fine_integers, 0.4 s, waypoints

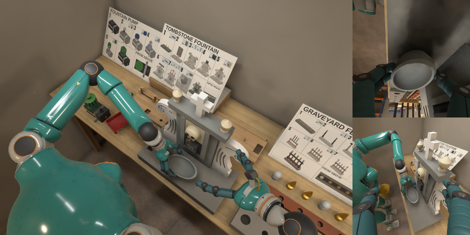R 331 -296 429, 28 84 -47, 95 -32 0, 126, tips 0 -75 145, 12 74 147, -12 74 147. L 377 -101 96, 11 -48 -87, 98 20 1, 77, tips 0 51 145, 12 -39 147, -12 -47 146. Base. Camera 61 -337 1063, 44 33 -83, 60 -80 0
33097,-29593,42875,-18446,-13255,-11137,12610,0,-7463,14540,1151,7364,14713,-1152,7379,14679,37652,-10147,9624,17095,20945,-4300,7722,0,5117,14528,1151,-3902,14652,-1152,-4728,14634,0,0,0

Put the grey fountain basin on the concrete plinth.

33103,-29587,42879,-18445,-13255,-11138,12610,0,-7469,14538,1152,7271,14640,-1151,7372,14685,37644,-10150,9031,17095,20935,-4304,6261,0,4137,14532,1151,-3181,14548,-1151,-3839,14622,26,-3,-3
